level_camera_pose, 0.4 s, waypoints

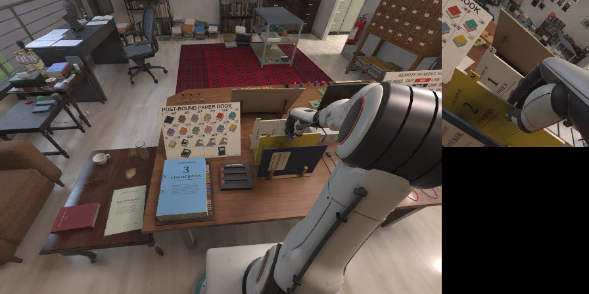R 326 589 622, -4 99 13, -17 -14 98, 0, tips 22 54 176, 31 76 178, 6 75 177, -18 73 173, -39 74 155. Base. Camera 802, 0 73 68, 100 0 0
R581647406496599513483486598000t500500500i500500500m500500500r500500500l500500500 B500500500

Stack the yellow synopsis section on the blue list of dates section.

R581628406497599514485486598000t503527489i498484494m500494497r501495498
